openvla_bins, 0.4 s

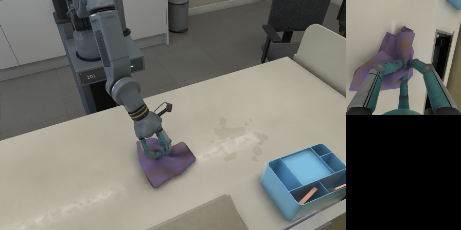R -28 117 869, 46 77 44, -1 50 -87, 9, tips 0 -7 145, 8 10 147, -14 10 142. Camera 768, 0 -71 -70

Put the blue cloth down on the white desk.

72 113 94 129 141 143 55 128 128 128 128 128 128 128 128 128
